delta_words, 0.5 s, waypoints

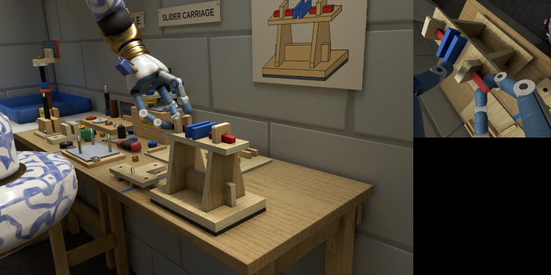R -78 169 741, 46 81 -37, -59 59 56, 36, tips 0 -52 146, 12 4 145, -12 5 145. Base. Camera 331, -1 27 96, 100 5 0

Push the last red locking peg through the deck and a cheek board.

R right 8 near 10 tipaway 0 close 15t500500500i493500497m508498497
